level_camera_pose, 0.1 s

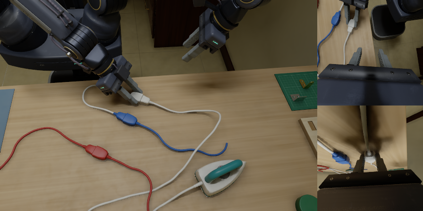R -39 601 391, 63 74 -24, 35 0 94, 29. L 108 475 467, -50 87 5, 10 0 99, 45. Camera 1400, 5 86 51, 100 -5 0
R490650348563574476535500594029 L527619367450587505510500599045

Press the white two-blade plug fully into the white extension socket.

R490650348563574476535500594050
